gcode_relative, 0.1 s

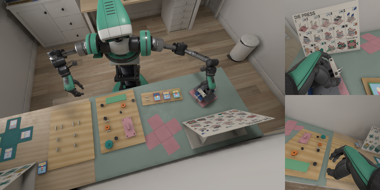R 466 -254 211, 0 31 -95, 100 0 0, 28, tips 15 25 125, 24 68 125, 6 68 125, -10 40 66, -21 39 59. L 470 601 106, 19 -38 -90, -89 -45 0, 43, tips 16 -9 124, 16 -89 125, 6 -45 63, -10 -43 56, -22 -42 51. Base. Camera 909 179 1021, -43 -2 -90, 3 100 -4

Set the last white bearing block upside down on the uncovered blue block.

T1 G91 G1 X0.0 Y0.0 Z0.0 A0.0 B0.0 C0.0 S28.4
T2 G91 G1 X0.0 Y0.0 Z0.0 A0.0 B0.0 C0.0 S43.9
T2 M100 (thumb) 0.4 1.2 0.1
T2 M100 (index) 0.9 -1.6 0.0
